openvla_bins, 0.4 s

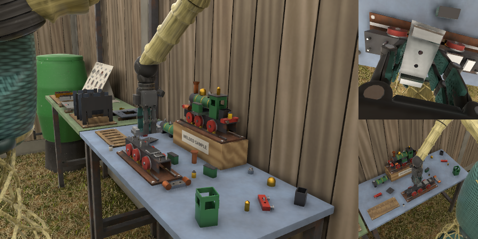R -125 29 1207, -2 97 26, 45 24 -86, 50. Base. Camera 484, 2 -97 -26

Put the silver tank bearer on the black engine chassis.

121 145 122 129 117 125 89 128 128 128
